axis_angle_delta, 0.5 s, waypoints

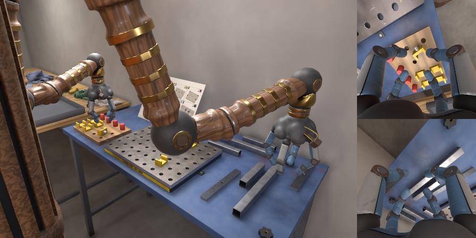R 574 -488 1005, 0 0 -100, 0 100 0, 59, tips 0 -40 179, 39 0 179, 0 40 179, -40 0 179. L 425 391 972, 1 0 -100, -94 -33 0, 70, tips 0 45 179, 45 0 179, 0 -45 179, -44 0 179. Base. Camera -163 -663 1454, 69 61 -39, 67 -74 1

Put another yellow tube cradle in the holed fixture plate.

right position: 0.0 0.0 0.0; rotation: -0.69 -0.72 -0.06 0.1; gripper: 6.0; thumb: 0.0 0.0 0.0; index: 0.0 0.0 0.0; middle: 0.0 0.0 0.0; ring: 0.0 0.0 0.0
left position: -0.9 1.1 0.2; rotation: 0.05 0.05 -1.00 1.7; gripper: 7.0; thumb: 0.0 0.0 0.0; index: 0.0 0.0 0.0; middle: 0.0 0.0 0.0; ring: 0.1 0.0 0.0
base: 0.0 0.0 0.0
